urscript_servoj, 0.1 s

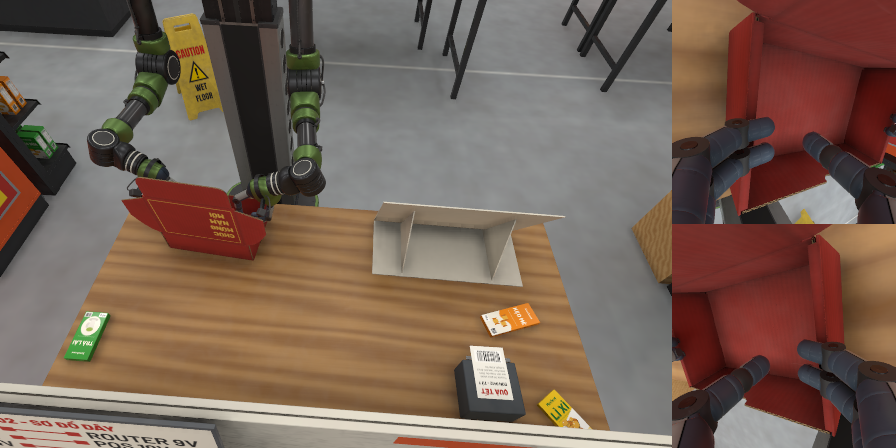R joints 5 -3 94 69 -84 90, 480 -88 101, 14 47 -87, -13 -86 -49, 22, tips 0 -20 146, 12 19 146, -12 19 147. L joints 8 6 84 69 -97 83, 499 110 98, 5 -50 -87, -4 -87 49, 23, tips 0 24 146, 12 -16 144, -12 -15 143. Torso joints 724. Base. Camera 1161 383 955, -61 -2 -80, -7 100 2
servoj([0.0952, -0.0465, 1.6377, 1.2088, -1.4741, 1.5710]) # right
rq_move(210) # right
set_thumb([0.000, -0.020, 0.146]) # right
set_index([0.012, 0.019, 0.146]) # right
set_middle([-0.012, 0.019, 0.147]) # right
servoj([0.1437, 0.1005, 1.4597, 1.2112, -1.6899, 1.4499]) # left
rq_move(209) # left
set_thumb([0.000, 0.024, 0.146]) # left
set_index([0.012, -0.016, 0.144]) # left
set_middle([-0.012, -0.015, 0.143]) # left
set_torso([0.724])
set_base([0.000, 0.000, 0.0000])

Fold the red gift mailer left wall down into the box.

servoj([0.0995, -0.0450, 1.6044, 1.2202, -1.4689, 1.5409]) # right
rq_move(177) # right
set_thumb([0.000, -0.021, 0.146]) # right
set_index([0.012, 0.023, 0.148]) # right
set_middle([-0.012, 0.047, 0.150]) # right
servoj([0.1385, 0.1063, 1.4154, 1.2147, -1.6762, 1.4236]) # left
rq_move(185) # left
set_index([0.012, -0.028, 0.148]) # left
set_middle([-0.012, -0.028, 0.148]) # left
set_torso([0.722])
set_base([0.000, 0.000, -0.0003])
